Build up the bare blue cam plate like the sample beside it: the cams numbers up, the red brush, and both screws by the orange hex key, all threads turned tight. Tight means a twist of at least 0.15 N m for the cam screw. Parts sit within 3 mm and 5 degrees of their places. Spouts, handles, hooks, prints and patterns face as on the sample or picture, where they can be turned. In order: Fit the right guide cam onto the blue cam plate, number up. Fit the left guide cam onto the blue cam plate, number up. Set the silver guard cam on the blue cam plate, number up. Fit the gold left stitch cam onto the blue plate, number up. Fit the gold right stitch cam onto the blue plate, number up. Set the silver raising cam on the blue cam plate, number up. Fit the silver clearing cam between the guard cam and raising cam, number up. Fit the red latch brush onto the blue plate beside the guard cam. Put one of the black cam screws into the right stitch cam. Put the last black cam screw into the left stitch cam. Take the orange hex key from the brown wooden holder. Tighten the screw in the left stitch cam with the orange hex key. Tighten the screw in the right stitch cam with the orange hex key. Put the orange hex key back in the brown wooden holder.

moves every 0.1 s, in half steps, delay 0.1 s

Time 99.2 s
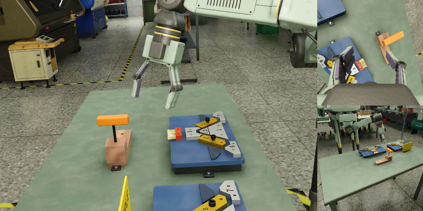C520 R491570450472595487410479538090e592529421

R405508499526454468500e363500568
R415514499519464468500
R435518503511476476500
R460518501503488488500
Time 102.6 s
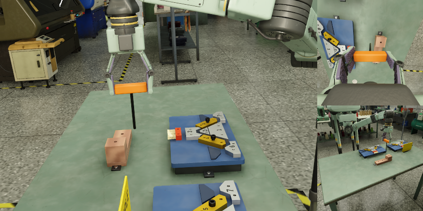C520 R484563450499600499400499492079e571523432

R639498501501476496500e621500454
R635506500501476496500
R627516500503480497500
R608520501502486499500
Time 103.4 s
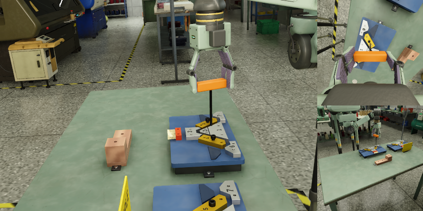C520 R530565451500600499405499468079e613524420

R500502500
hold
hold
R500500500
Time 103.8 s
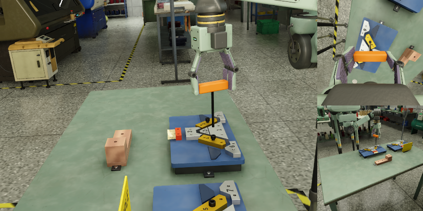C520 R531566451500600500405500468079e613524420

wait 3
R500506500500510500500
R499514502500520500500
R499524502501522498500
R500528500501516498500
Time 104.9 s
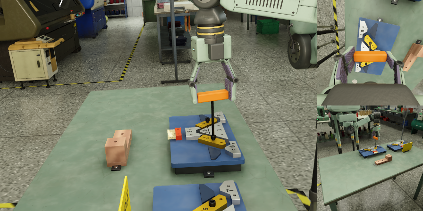C520 R531573451501600500401501483079e612530418

hold
R500504500
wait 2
R500504500500546500500e495518495
R500502500500592500500e497514495
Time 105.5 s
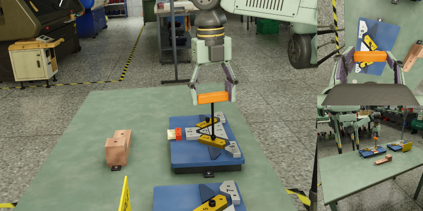C520 R531573451500600500401500483079e612530417

R500502500502608501500e497510497
R500502500500608500500e501504498
R500502500500610500500e498504499
R500502500500612500500e501494502
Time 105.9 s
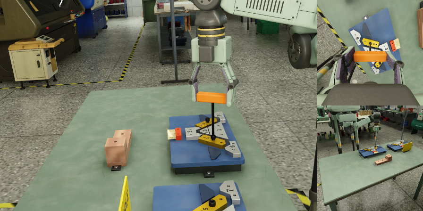C520 R531573451500600500416500554079e612533416

R500502500500610500500e498502499
R500502500500610500500e502498501
R500502500500608500500e496506499
R500502500500608500500e500502500
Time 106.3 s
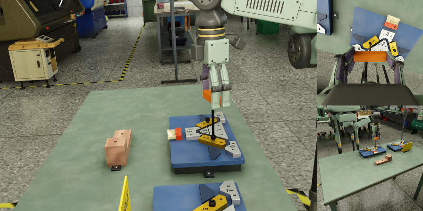C520 R531573451500600500475500597079e612533417

R500502500500608500500e499498502
R500502500500608500500e504496501
R500502500500610500500e498504499
R500502500500610500500e500502500
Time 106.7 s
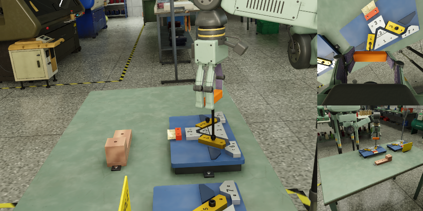C520 R531573451500600500562501579079e612533417

R500502500500608500500e498504499
R500502500500608500500e500500500
R500502500500610500500e504494501
R500502500500610500500e500500500
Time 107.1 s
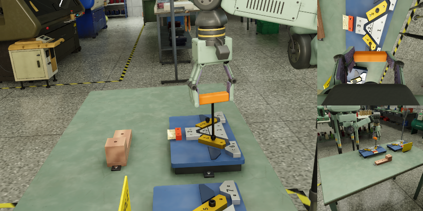C520 R531573451499600500600501508079e612533416

R500502500501608498500e498502499
R500502500501608498500e499506498
R500502500502608501500e500502500
R500502500502612501500e498504499
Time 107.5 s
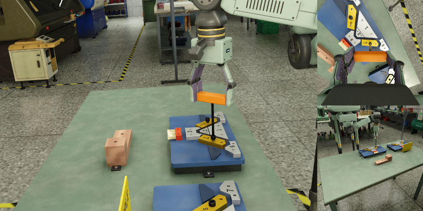C520 R531574451500600500573500432079e612533416

R500502500500612500500e493520494
R500502500500602500500e494508498
R500502500501564498500e501492502
hold
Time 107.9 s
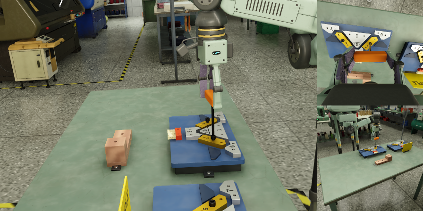C520 R531574451500600500501500400079e611535416

hold
hold
R500490500500494500500
R500482500500480500500
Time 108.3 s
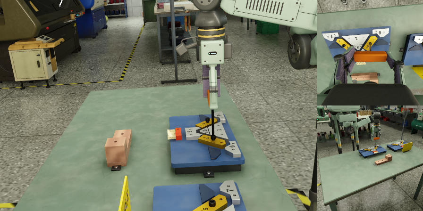C520 R531574451500600500490500400079e612534416

R500484500500444500500e509466511
R500492500500406500500e518450517
R500498500500390500500e518454517
R500500500500388500500e509480507
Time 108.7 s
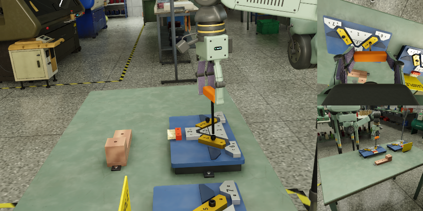C520 R531571451500600500531500405079e613527419

R500500500500386500500e504496501
R500500500500386500500e502498501
R500500500500386500500e499506498
R500500500498388499500e500500500
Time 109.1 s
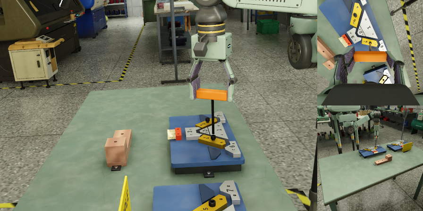C520 R531571451500600501592500462079e615524420

R500500500498384499500e499496502
R500498500500384500500e497506497
R500500500500384500500e501502498
R500500500500386500500e500500500
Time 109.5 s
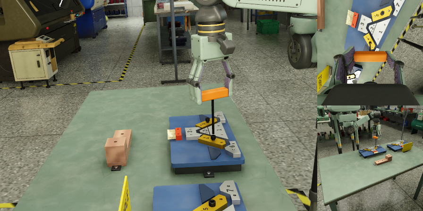C520 R531571451500600500589500545079e614525419

R500500500500388500500e499498502
R500500500500386500500e499498502
R500500500498386499500e496504499
R500500500500386500500e498500499
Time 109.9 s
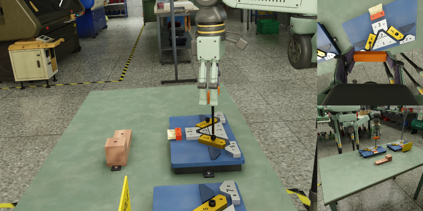C520 R531571451500600500524500597079e615524420

R500500500500386500500e500498500
R501498498500384500500e498500499
R500500500500386500500e500500500
R500500500500386500500e498504499
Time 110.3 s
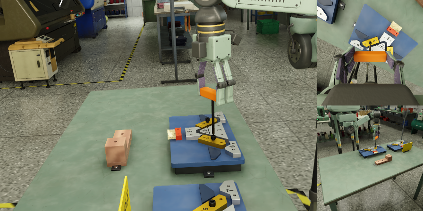C520 R531571451500600500442500581079e614524419

R500500500498384499500e498504499
R500500500498386499500e499496502
R500500500500384500500e500500500
R500500500500392500500e504496501
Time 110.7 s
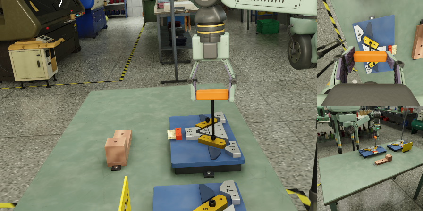C520 R531571451501600500400501509079e614524420

R500502500500424500500
R500504500500458500500e501502498
R500508500500484500500
R500514500500504500500
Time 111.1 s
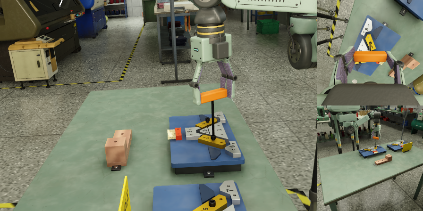C520 R531572451501600500411501454079e614524420

R500510500500548500500
R500502500500594500500
R500502500500614500500e486548484
R500502500502618501500e495520495
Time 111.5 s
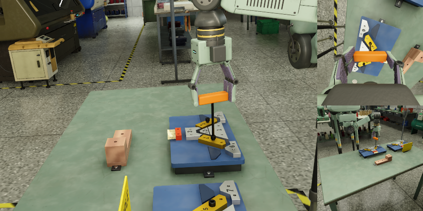C520 R531574451501600500401501484079e613530417

R500502500502620501500e500502500
R500502500500620500500e500500500
R499502502500620500500e502496501
R500502500500618500500e498504499
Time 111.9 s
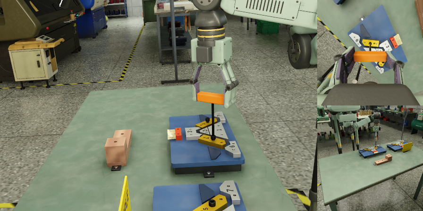C520 R531574451500600500426500567079e612533417

R500502500500618500500e500502500
R500502500500616500500e499508498
R500502500500618500500e502498501
R500502500500618500500e502498501
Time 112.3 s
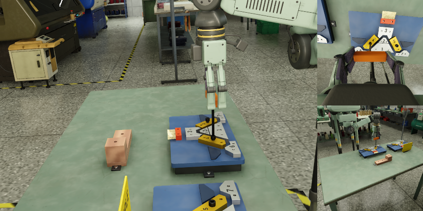C520 R531574451500600500506500600079e612533416

R500502500500620500500e502500501
R500502500500618500500e502498501
R500502500502616501500e501506498
R500502500502620501500e502498501
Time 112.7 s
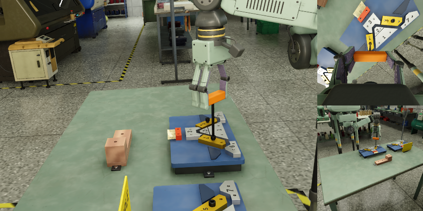C520 R531574451500600500581501559079e612533417

R500502500500618500500e499508498
R500502500500618500500e500502500
R500502500500618500500e498504499
R500502500500618500500e500500500
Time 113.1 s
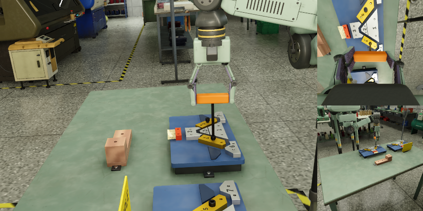C520 R531574451500600500597500474079e612533416

R500502500501618498500e500498500
R500502500502616499500e498502499
R500502500502618501500e493522494
R500502500500612500500e491524493
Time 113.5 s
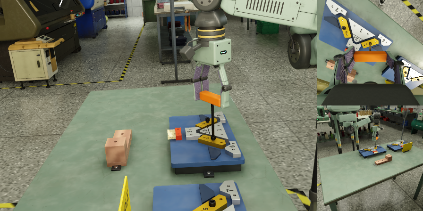C520 R531574451500600500541500409079e612533416

R500502500500568500500e497510497
R500502500500524500500
hold
hold
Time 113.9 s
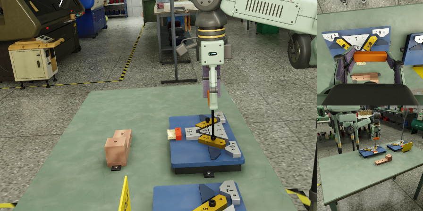C520 R531574451500600500489500401079e611536416

R500490500501494498500
R500480500501480498500
R500484500500444500500e508466510
R500494500498406501500e519452516
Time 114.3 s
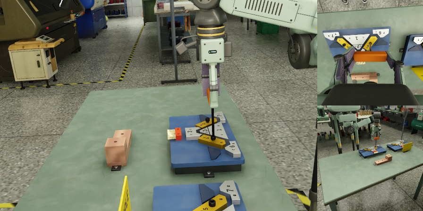C520 R531572451501600501495501400079e611535416

R500498500500388500500e522448518
R500498500500384500500
R500498500500386500500e509482507
R500500500500384500500e502498501
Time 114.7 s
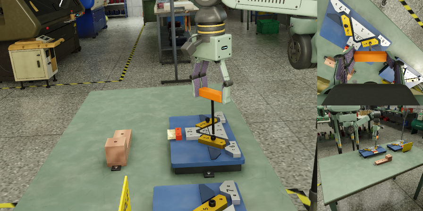C520 R531571451500600501566500425079e614525420

R500500500500386500500e501502498
R500500500498388499500e499504498
R500500500498386499500e498502499
R500500500500386500500e501496502
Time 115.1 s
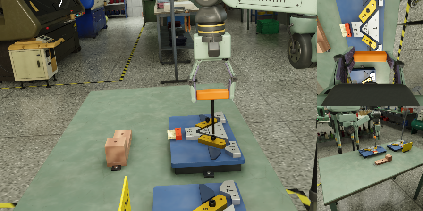C520 R531571451500600500600500502079e615525419

R500500500500386500500e500500500
R500500500500388500500e498502499
R500500500500386500500e498502499
R500500500498384499500e498502499
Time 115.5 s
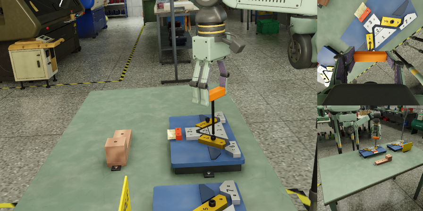C520 R531571451500600500564500576079e615525419

R500500500498384499500e498500499
R500500500500386500500e498502499
R500500500500386500500e501502498
R500500500500384500500e499496502
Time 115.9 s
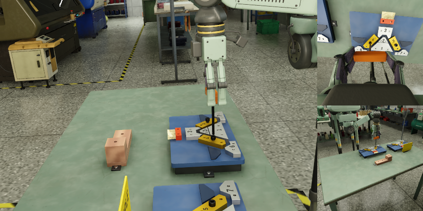C520 R531572451500600500484500599079e614525419

R500498500500386500500e500500500
R501498498500384500500e501494502
R501500498500384500500e500500500
R500500500498386499500e497508497
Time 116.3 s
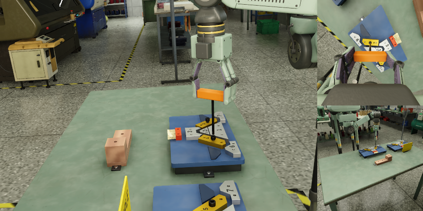C520 R531572451500600500414500551079e614524420

R499500502498384499500e500500500
R500500500500392500500e499506498
R500502500500424500500e499510496
R500506500500458500500
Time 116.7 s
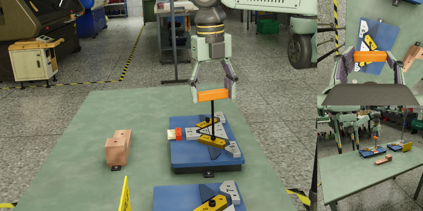C520 R531572451501600500405501470079e614525419

R500510500
R500512500500504500500
R500508500500548500500e494520492
R500504500500594500500e492526490
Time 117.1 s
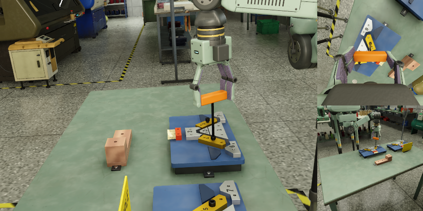C520 R531574451501600500411501454079e614526419

R500502500500614500500
R500502500500620500500e489534489
R500502500500620500500e495514496
R500502500500620500500e502498501
